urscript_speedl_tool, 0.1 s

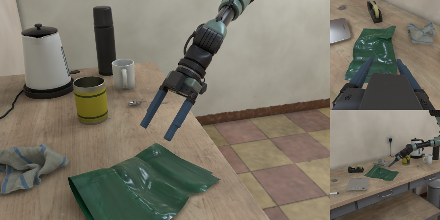R -23 391 666, -51 71 -50, -71 -1 71, 69. Camera 490, 0 46 89, 100 1 0

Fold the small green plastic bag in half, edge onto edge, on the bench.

speedl(in_tool([-0.109, -0.107, 0.017, 0.46, 0.01, -0.47]), a=5)
rq_move(44)
